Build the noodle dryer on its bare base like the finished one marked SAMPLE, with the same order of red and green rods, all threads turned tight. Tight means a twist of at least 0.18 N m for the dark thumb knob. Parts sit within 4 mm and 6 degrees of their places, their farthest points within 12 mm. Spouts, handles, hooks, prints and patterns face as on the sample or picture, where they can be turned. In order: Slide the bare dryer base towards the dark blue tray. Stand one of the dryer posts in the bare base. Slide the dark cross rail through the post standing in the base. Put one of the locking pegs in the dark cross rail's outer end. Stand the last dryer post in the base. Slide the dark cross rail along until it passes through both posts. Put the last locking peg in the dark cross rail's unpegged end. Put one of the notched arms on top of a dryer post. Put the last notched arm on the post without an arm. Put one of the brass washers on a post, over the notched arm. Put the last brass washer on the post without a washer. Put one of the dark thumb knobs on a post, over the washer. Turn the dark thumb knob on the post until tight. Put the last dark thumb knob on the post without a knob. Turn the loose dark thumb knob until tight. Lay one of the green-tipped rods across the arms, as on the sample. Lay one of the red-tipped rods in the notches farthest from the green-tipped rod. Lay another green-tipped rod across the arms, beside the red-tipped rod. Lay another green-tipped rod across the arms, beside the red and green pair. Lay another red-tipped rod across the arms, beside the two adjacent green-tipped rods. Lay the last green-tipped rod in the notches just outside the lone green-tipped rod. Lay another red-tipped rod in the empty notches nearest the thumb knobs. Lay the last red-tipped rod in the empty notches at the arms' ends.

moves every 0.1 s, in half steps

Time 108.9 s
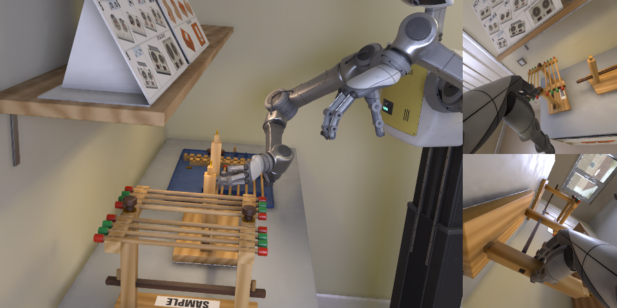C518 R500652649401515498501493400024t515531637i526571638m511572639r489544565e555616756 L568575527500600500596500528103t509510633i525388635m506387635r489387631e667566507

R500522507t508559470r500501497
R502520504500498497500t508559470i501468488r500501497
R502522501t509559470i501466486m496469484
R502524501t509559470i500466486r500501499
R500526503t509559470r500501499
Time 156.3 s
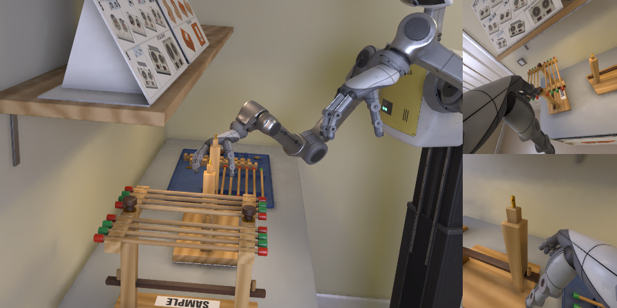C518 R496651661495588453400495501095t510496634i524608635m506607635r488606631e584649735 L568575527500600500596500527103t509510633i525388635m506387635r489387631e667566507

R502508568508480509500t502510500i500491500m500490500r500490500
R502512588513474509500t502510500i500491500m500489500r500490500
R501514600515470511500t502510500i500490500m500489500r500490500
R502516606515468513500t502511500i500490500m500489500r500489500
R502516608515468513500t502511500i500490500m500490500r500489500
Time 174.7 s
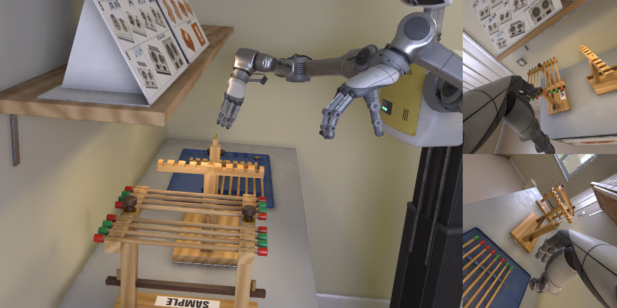C518 R504623709468595506494504400043t514521634i525580635m506580635r489584632e576586796 L568575527500600500596500527103t509510633i525388635m506387635r489387631e667566507

R512556598497500498500r500497500
R508558598r500497500
R506562596498500499500
R505562595498500499500
R503562594
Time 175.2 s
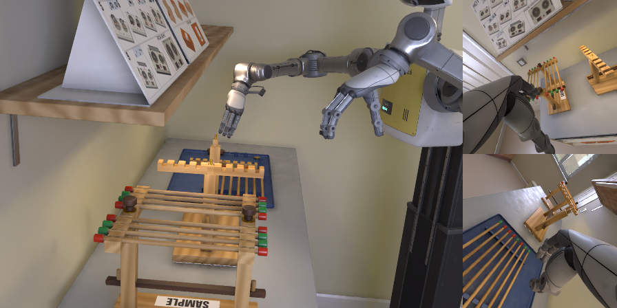C518 R506639734469595503495501400043t514521634i525580635m506580635r489581632e592582806 L568575527500600500596500527103t509510633i525388635m506387635r489387631e667566507

R502564596500500500500
R501564593
R501564593
R500564592500500500500
R500566592
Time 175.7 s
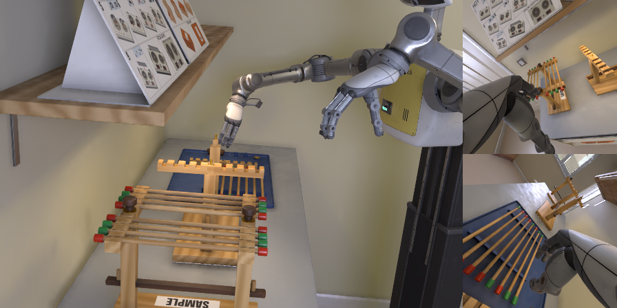C518 R505656759469595502495500400043t514521634i525580635m506580635r489581632e600587808 L568575527500600500596500527103t509510633i525388635m506387635r489387631e667566507

R501564587
R500560582
R499550569
R498538553
R500522534
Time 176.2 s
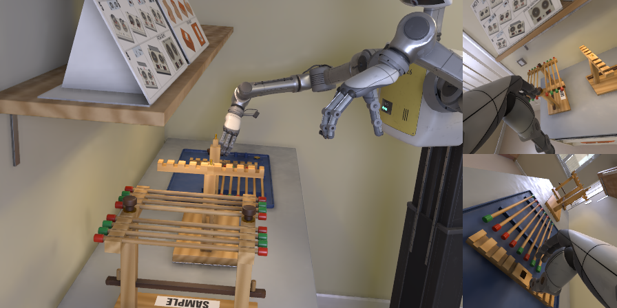C518 R505671779469595501495500400043t514521634i525580635m506580635r489581632e601597805 L568575527500600500596500527103t509510633i525388635m506387635r489387631e667566507

R502508514
R503498502500498500500
hold
hold
hold
hold
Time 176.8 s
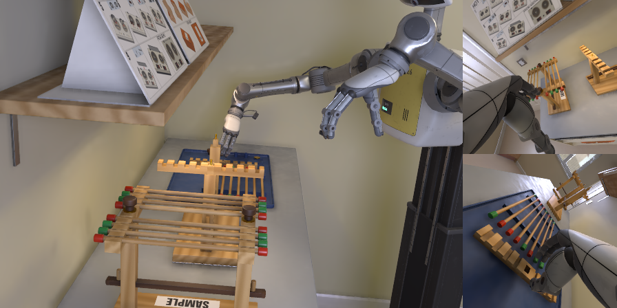C518 R505673781469595501496500400043t514521634i525580635m506580635r489581632e601598804 L568575527500600500596500527103t509510633i525388635m506387635r489387631e667566507

hold
R501506498t500503500i500497500m500497500r500496500
R501514498t501504500i500495500m500495500r500495500
R501520498t501504500i500496500
R501522498m501500500
R503526500t500504500i500498500m501500500
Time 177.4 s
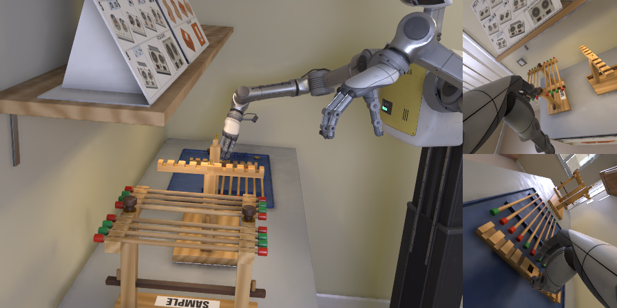C518 R505677780469595501496500400035t514525634i525575635m506576635r489576632e600601803 L568575527500600500596500527103t509510633i525388635m506387635r489387631e667566507

R503526500t500501500i500499500m500499500
R503524500t500503500i500498500
R501520498t500499500i500501500
R503514500
R503510500
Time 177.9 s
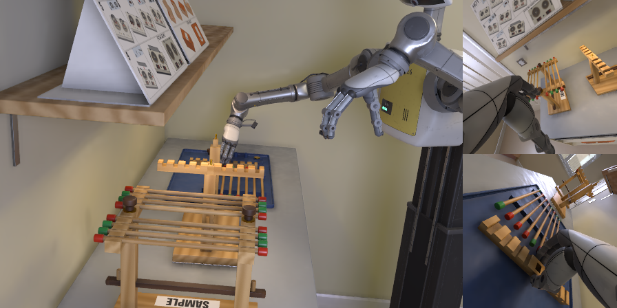C518 R505683780469595501496500400032t515527634i525575635m506575635r489576632e599605801 L568575527500600500596500527103t509510633i525388635m506387635r489387631e667566507

R502508501
R500508500
R502504501
R504500505502500501500
hold
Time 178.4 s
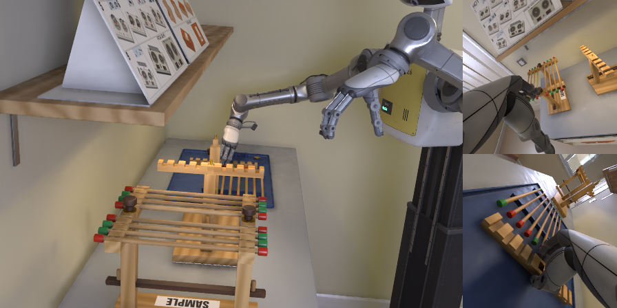C518 R504685781469595501496500400034t515526634i525576635m506575635r489576632e599606800 L568575527500600500596500527103t509510633i525388635m506387635r489387631e667566507

hold
hold
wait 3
Rt502514500i500501500m500491501
Ri501491500
Ri502491501m501491501
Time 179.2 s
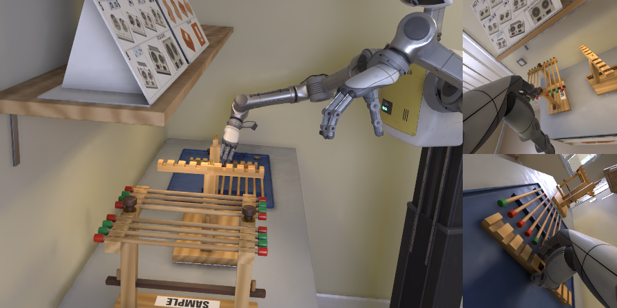C518 R505685781469595502496500400026t515531635i525574636m506573637r489576632e599606800 L568575527500600500596500527103t509510633i525388635m506387635r489387631e667566507

Rt503517498m501489500
Rt505525495m501488499
Rm500486496
Rm499485495
hold
hold
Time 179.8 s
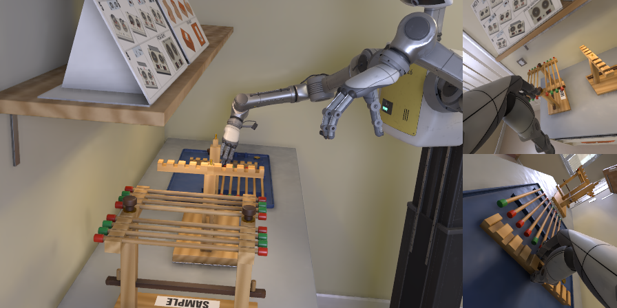C518 R505684781468595502496500400024t515532637i527572637m508572640r489576632e599605801 L568575527500600500596500527103t509510633i525388635m506387635r489387631e667566507

R501484498
R502462497
R501440486e503460520
R501430468e503454520
R501432438e498462513
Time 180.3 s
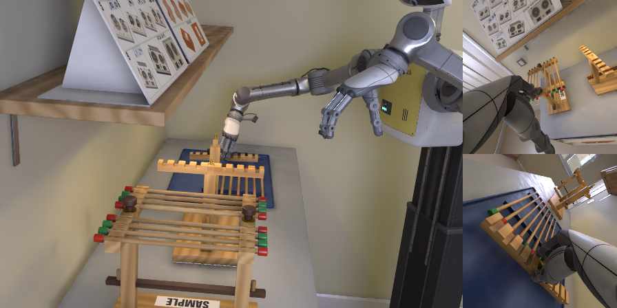C518 R504674778469595502496501400024t515532637i527573638m508572640r489576632e600598804 L568575527500600500596500527103t509510633i525388635m506387635r489387631e667566507

R497438413e492472507
R494444399e483478503
R494446396
R494446396
R496446398
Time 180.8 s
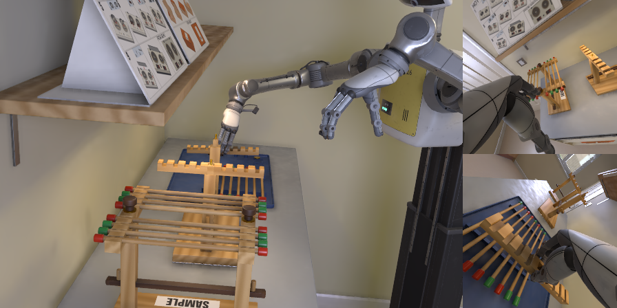C518 R502660753469595502496501400024t515532637i527573638m508572640r489576632e597592805 L568575527500600500596500527103t509510633i525388635m506387635r489387631e667566507

R497446399500498500500
R497448399
R496448398
R496446398
R494446399
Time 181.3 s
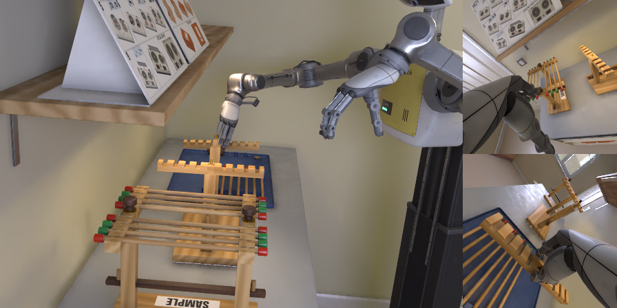C518 R501646726469595503496502400024t515532637i527573638m508572640r489576632e586592800 L568575527500600500596500527103t509510633i525388635m506387635r489387631e667566507

R494448399
R494448399
R497446399500498500500
R497446399
R496446398
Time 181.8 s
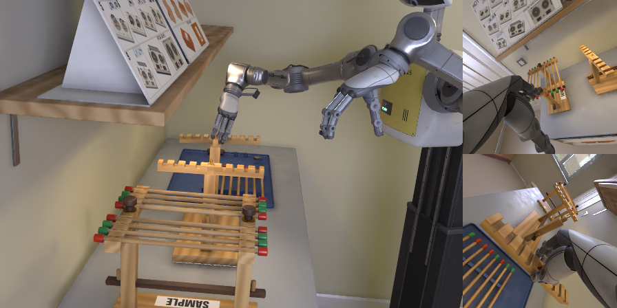C518 R499633699469595503497502400024t515532637i527573638m508572640r489576632e569596788 L568575527500600500596500527103t509510633i525388635m506387635r489387631e667566507

R494448399
R494446399
R496446400
R497446399
R497446399499498502500
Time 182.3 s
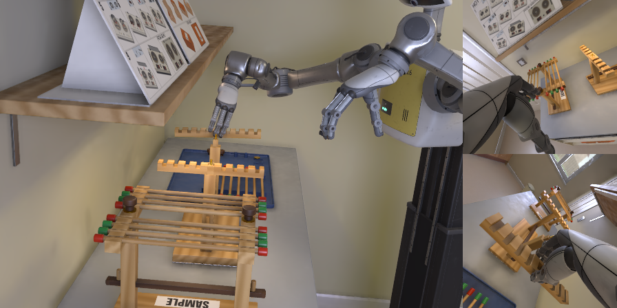C518 R497619672470595503497502400024t515532637i527573638m508572640r489576632e552597768 L568575527500600500596500527103t509510633i525388635m506387635r489387631e667566507

R495448402
R496452410
R498460422
R500478443500500500500
R500496463
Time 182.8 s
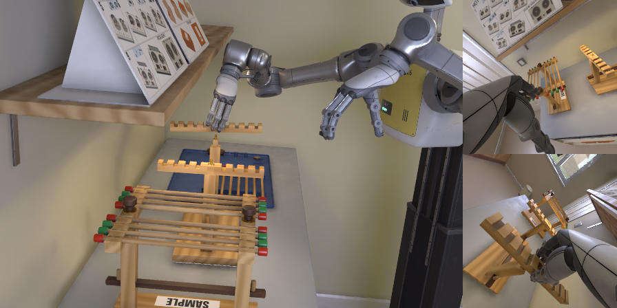C518 R496609649469595504498503400024t515532637i527573638m508572640r489576632e540593748 L568575527500600500596500527103t509510633i525388635m506387635r489387631e667566507

R502504484
hold
hold
hold
hold
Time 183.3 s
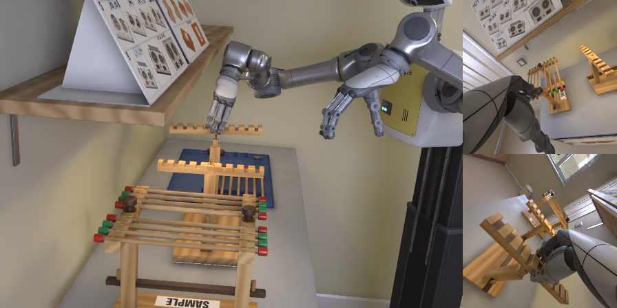C518 R495610647469595503498503400024t515532637i527573638m508572640r489576632e539593746 L568575527500600500596500527103t509510633i525388635m506387635r489387631e667566507

hold
hold
hold
hold
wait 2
R502498507
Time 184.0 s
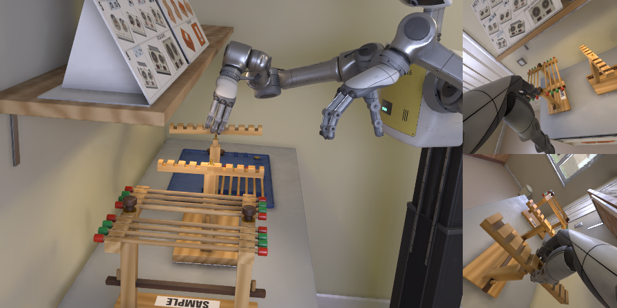C518 R495610647469595503498503400024t515532637i527573638m508572640r489576632e539593746 L568575527500600500596500527103t509510633i525388635m506387635r489387631e667566507

hold
R501498506
hold
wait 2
R504498505497500500500
R505500506495500504500
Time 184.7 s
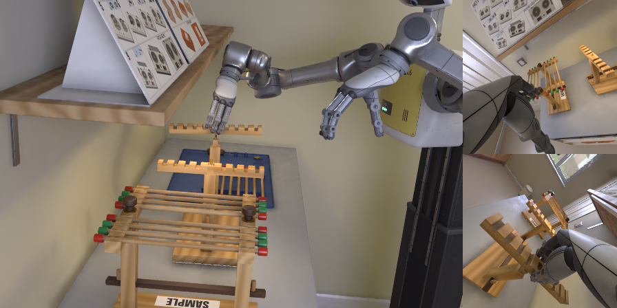C518 R495610648469595503498502400024t515532637i527573638m508572640r489576632e540594747 L568575527500600500596500527103t509510633i525388635m506387635r489387631e667566507

R505500506494498505500
R505502506494498505500
R504506505495500504500
R502508504
R503510502
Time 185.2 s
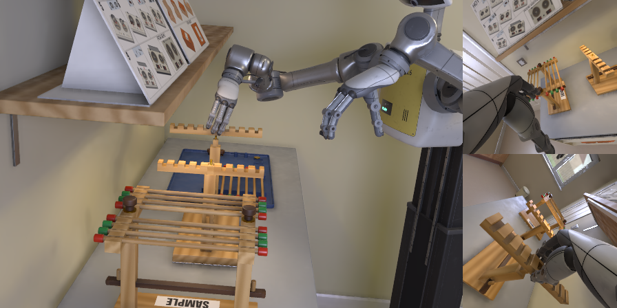C518 R496612648466594498498498400024t515532637i527573638m508572640r489576632e542597749 L568575527500600500596500527103t509510633i525388635m506387635r489387631e667566507

R503510502
R503510502
R502508504
R502508504
R500508503
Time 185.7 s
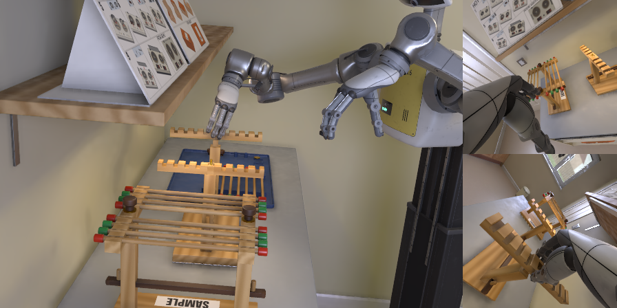C518 R496615648466594498498498400024t515532637i527573638m508572640r489576632e542598750 L568575527500600500596500527103t509510633i525388635m506387635r489387631e667566507

R502510501
R503512502
R504516505
R501520506498500499500
R499498502500500500500
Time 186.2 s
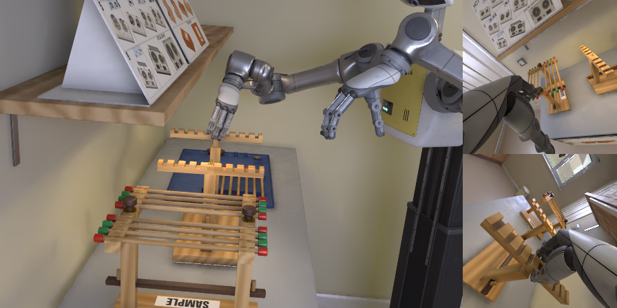C518 R496615648465594497498497400024t515532637i527573637m508572640r489576632e543600750 L568575527500600500596500527103t509510633i525388635m506387635r489387631e667566507

R497498500
hold
hold
hold
hold
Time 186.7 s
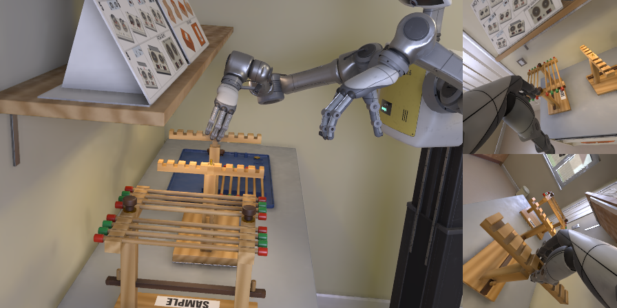C518 R496616648465594498498497400024t515532637i527573638m508572640r489576632e543599749 L568575527500600500596500527103t509510633i525388635m506387635r489387631e667566507

R503498502
R503504502500500497500
R502508504
R504508505
R505508506
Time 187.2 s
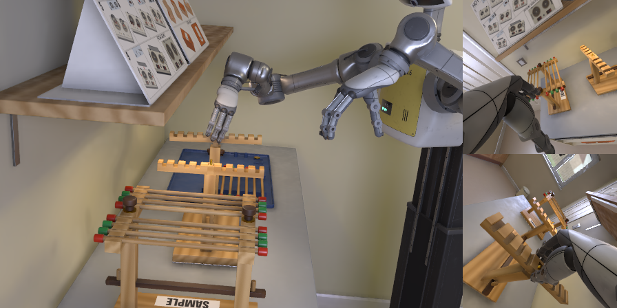C518 R496617648467594498498497400024t515532637i527573638m508572640r489576632e543600750 L568575527500600500596500527103t509510633i525388635m506387635r489387631e667566507

R507506508499500502500
R504506508
R502508507497500500500
R502510507
R502508507
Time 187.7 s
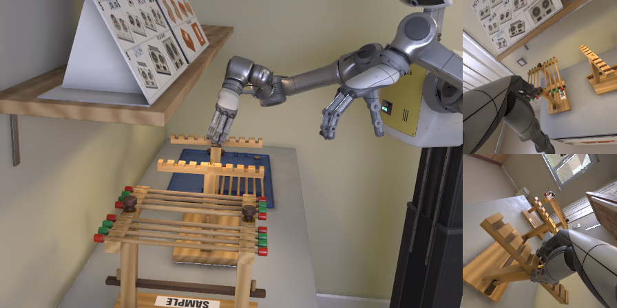C518 R497620649466594496498496400024t515532637i527573638m508572640r489576632e545602751 L568575527500600500596500527103t509510633i525388635m506387635r489387631e667566507

R502508504
R502508501
R503508502
hold
R500508503
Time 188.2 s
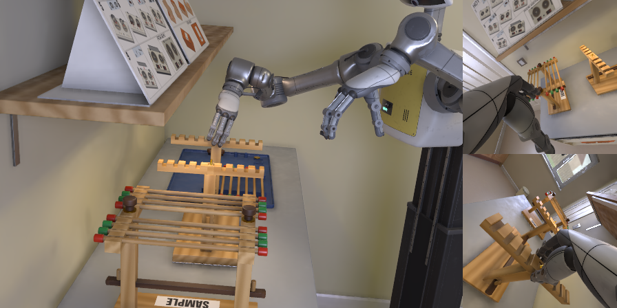C518 R497621649466594496498496400024t515532637i527573638m508572640r489576632e545603751 L568575527500600500596500527103t509510633i525388635m506387635r489387631e667566507

hold
hold
R503502502t503514497i499496499m499490497
R506498502t500502500i500499500m500498500
Rt500499500i500501500m500501500r500501500
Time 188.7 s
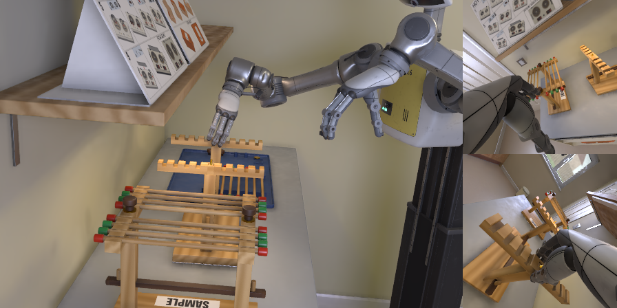C518 R497621649466594497498496400026t515531637i527573638m508573641r489576632e545603751 L568575527500600500596500527103t509510633i525388635m506387635r489387631e667566507

R503494502
R505480504t500500499i500501500r500502500
R507464508i500501500m500501500r500502500
R508450523495496496500t500497499i500504499m500504499r500504500
R510448544492492494500t499495499i499503499m499502497r500507500
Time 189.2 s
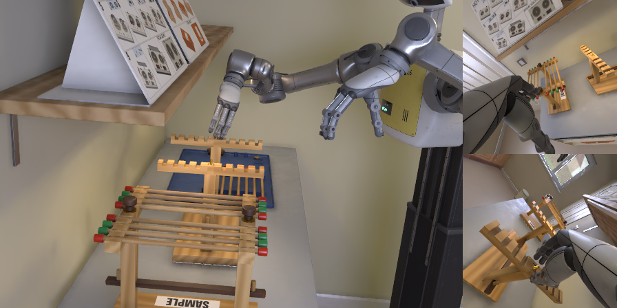C518 R498613651468594494500494400032t515529636i527577637m508577640r489580632e544599753 L568575527500600500596500527103t509510633i525388635m506387635r489387631e667566507

R517476572492494497500t499495498i498504498m499501496r500509500
R526512593494500501500t499496499i498504499m499501497r500510500
R528544597500506500500t499495499i499506499m499504498r500510500
R525564591504508498500m499504499
R523578581505508494500i500501500r500503500
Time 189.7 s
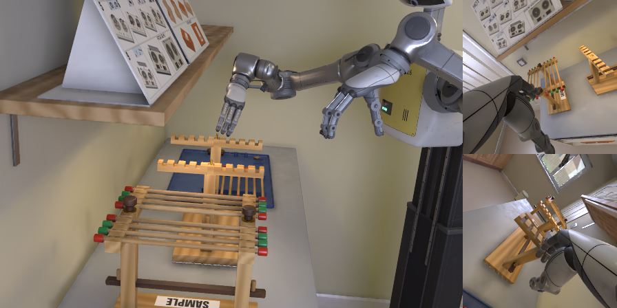C518 R503619671468594493498492400043t514522634i525583635m507580636r489593632e557600773 L568575527500600500596500527103t509510633i525388635m506387635r489387631e667566507

R519584576506508492500i499498500r500499500
R517586572506504492500
R516588569503502492500i500498500r500497500
R516584563r500497500e552520533
R515578558501500496500r500497500e545520526
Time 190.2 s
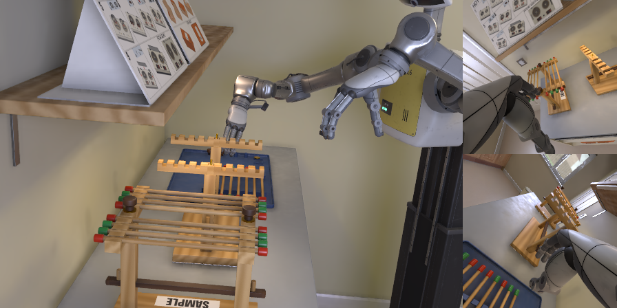C518 R508644691474596496494495400043t514521634i525581636m506581635r489590632e572604786 L568575527500600500596500527103t509510633i525388635m506387635r489387631e667566507

R511564545501498496500r500497500
R508546533
R504522518r500497500
R504506505
Rr500497500
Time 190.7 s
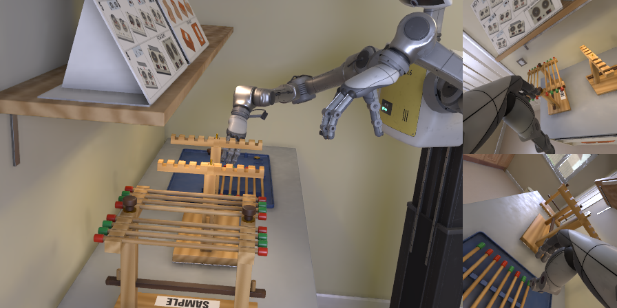C518 R509652697476597497495495400043t514521634i525580636m506581635r489586632e578606790 L568575527500600500596500527103t509510633i525388635m506387635r489387631e667566507

Rr500497500
R502498501r500497500
Rr500497500
Rr500497500
R501498498
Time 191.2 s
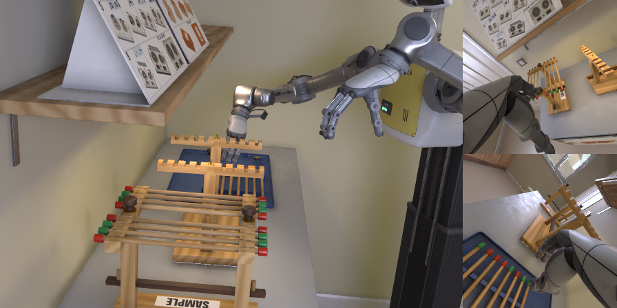C518 R509652697476597497495495400043t514521634i525580636m506581635r489582632e578606790 L568575527500600500596500527103t509510633i525388635m506387635r489387631e667566507

hold
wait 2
Rt500499500i500501500m500499499
Rt499493501i498509502m499489494r500494498
Rt497482501i495521501m499476478r499478486
Rt496474499i494526499m500470458r499466465
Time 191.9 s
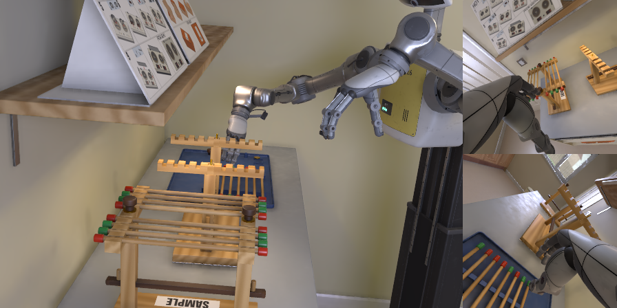C518 R509652697476597497495495400050t512513635i523591637m506567626r488571627e578606789 L568575527500600500596500527103t509510633i525388635m506387635r489387631e667566507

Rt496476498i493521497m501480455r500471450
Rm501493472r501486461
Rt499494499m501499489
Rm500500496r501499493
Rm500500498r500501495
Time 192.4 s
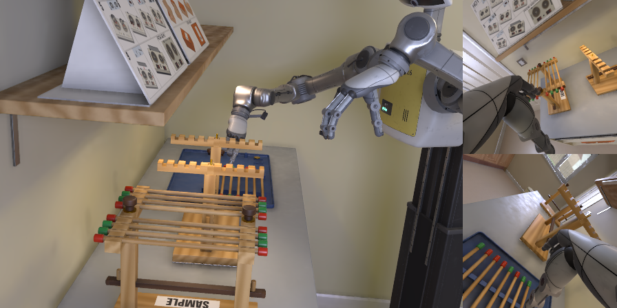C518 R509652697476597497495495400074t509489633i516612634m507547581r489542575e578606789 L568575527500600500596500527103t509510633i525388635m506387635r489387631e667566507

R505502511t501507501i500497501r500501496
R509504529501500498500t501510501i500493501
R512508551501502496500t502511500i500491501
R518512570t502510500i500490500
R522516585499502494500t502510500i500491500
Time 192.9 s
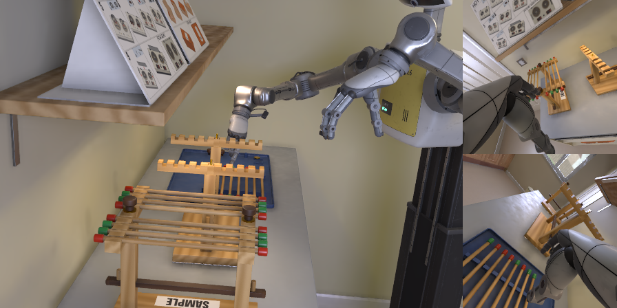C518 R511654706478597497494496400055t511503634i516602636m506547580r489543571e583602795 L568575527500600500596500527103t509510633i525388635m506387635r489387631e667566507

R525518595499502494500t502510500i500490500
R524520602500502493500t502510500i500490500
R526520603500502493500t502510500i500489500
R524520602500502493500t502510500i500489500
R524520602500502493500t501509500i500489500
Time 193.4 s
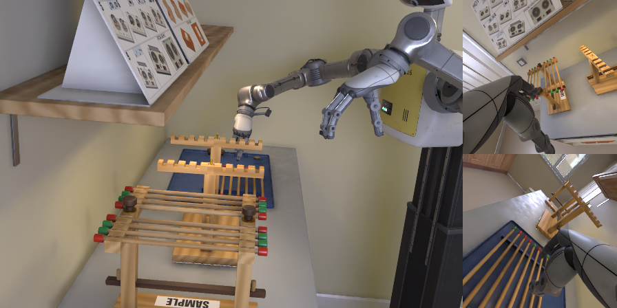C518 R518659732483598497492495400031t513518634i516585636m506547580r489543571e596589806 L568575527500600500596500527103t509510633i525388635m506387635r489387631e667566507

R526520601500502493500t501507500i500489500
R527520602502502494500t501506500i500494500
R527520602502502494500t500501500i500496500
R524520602502502491500t500502500
R524520602502502491500t500504499i501492498m500500499r500500499
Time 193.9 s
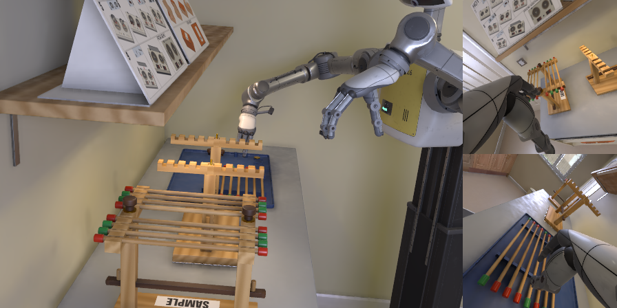C518 R524665759489599497490496401019t514526634i516575636m507547580r489543571e606583810 L568575527500600500596500527103t509510633i525388635m506387635r489387631e667566507

R526520601500502493500t500500501i500499500m501500500r501500500
R526520601502502494500t500501500m500500501r501500500
R526520601503502492500m500500501r500500501
R527520602502502491500
R526520601500502493500
